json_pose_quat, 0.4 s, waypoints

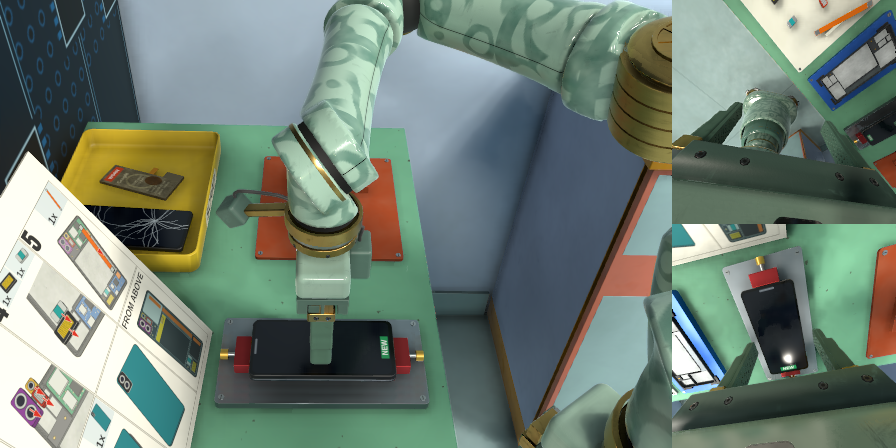R 382 -369 69, -1 0 -100, -57 -82 1, 77. L 411 -36 180, 0 0 -100, 0 -100 0, 110. Base. Camera 648 -7 612, -45 -58 -67, -81 58 4
{"right": {"position": [0.382, -0.369, 0.069], "rotation": [0.002, 0.954, -0.298, -0.003], "gripper": 0.077}, "left": {"position": [0.411, -0.036, 0.180], "rotation": [0.000, -1.000, 0.000, 0.001], "gripper": 0.110}, "base": [0.000, 0.000, 0.000]}

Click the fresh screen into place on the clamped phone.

{"right": {"position": [0.348, -0.426, 0.103], "gripper": 0.110}, "left": {"position": [0.410, -0.036, 0.179]}}
